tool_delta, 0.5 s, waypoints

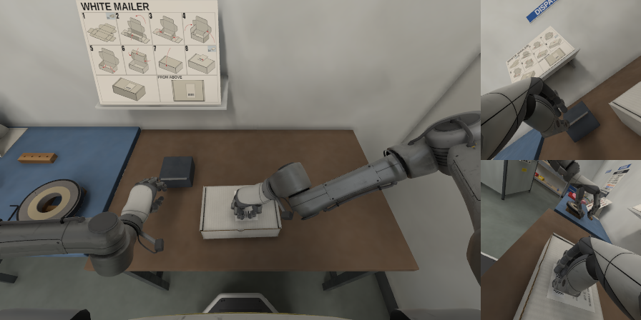R 20 664 292, -3 100 -5, -99 -3 13, 11, tips 16 37 134, 25 64 135, 7 65 136, -12 65 131. L -252 592 330, 3 82 57, -4 57 -82, 14, tips 16 -35 135, 24 -65 135, 6 -66 135, -11 -66 131. Base. Head 0 52. Camera 759, 0 78 62, 100 0 0

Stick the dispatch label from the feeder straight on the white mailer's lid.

R466505484502501501531t497484500i500516501m500516501r500516500 L501500500500500500501t500500500m499500500r500500500 B500500500 E500500
